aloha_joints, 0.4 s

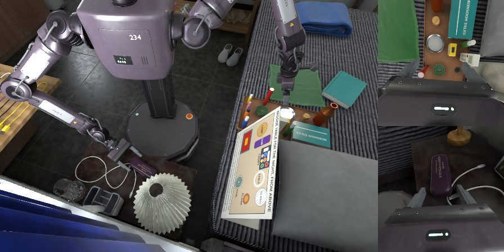R joints 47 50 -122 97 24 1 -131, 352 -70 20, 40 73 -56, 88 -48 -1, 79. L joints 30 142 -98 116 -18 6 -30, 66 655 253, 7 28 -96, 97 -26 0, 110. Torso joints 508. Base. Camera 697 243 973, -51 -4 -86, -5 100 -1
[0.520, 2.484, -1.707, 2.024, -0.311, 0.110, -0.522, 1.00, 0.818, 0.868, -2.130, 1.692, 0.421, 0.010, -2.281, 0.72, 0.508, 0.000, 0.000, 0.000]

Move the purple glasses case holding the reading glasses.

[0.520, 2.484, -1.707, 2.025, -0.311, 0.110, -0.522, 1.00, 0.820, 0.870, -2.130, 1.694, 0.419, 0.010, -2.280, 0.40, 0.508, 0.000, 0.000, 0.000]
